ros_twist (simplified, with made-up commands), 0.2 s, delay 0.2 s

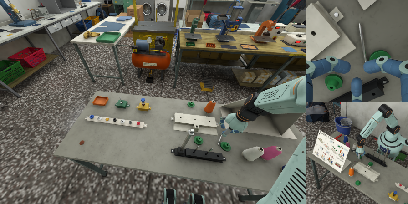R 409 -140 884, 2 6 -100, -92 -39 -4, 24, tips 0 -20 133, 17 10 133, -17 10 132. Base. Camera 51 222 1483, 65 10 -76, 15 -99 0

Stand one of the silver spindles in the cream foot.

twist: {linear: {x: 0.004, y: -0.017, z: -0.057}, angular: {x: -0.06, y: 0.03, z: -0.61}}
gripper: {position: 0.024}
thumb: {thumb_x: 0.000, thumb_y: 0.000, thumb_z: 0.000}
index: {index_x: 0.000, index_y: 0.000, index_z: 0.000}
middle: {middle_x: 0.000, middle_y: 0.000, middle_z: 0.000}
cmd_vel: {linear: {x: 0.000, y: 0.000}, angular: {z: 0.00}}
